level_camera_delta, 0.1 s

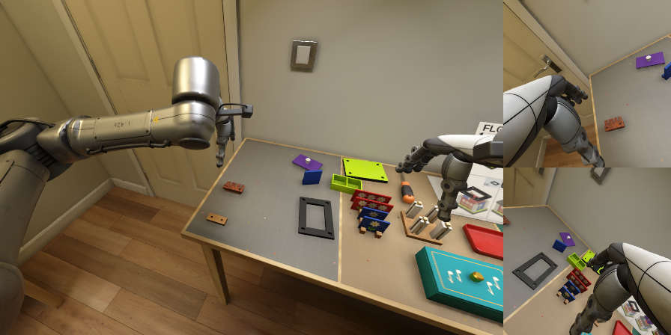R 329 289 271, 0 100 0, 7 0 100, 104, tips 9 -10 133, 25 112 135, 7 113 135, -11 113 131. L -70 327 455, 0 100 0, -7 0 -100, 104, tips 9 10 133, 25 -112 135, 7 -113 135, -11 -113 131. Camera 565, 0 66 75, 100 0 0

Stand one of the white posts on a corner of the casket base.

R500500500500500500500i499500500m500497500 L500500500500500500500
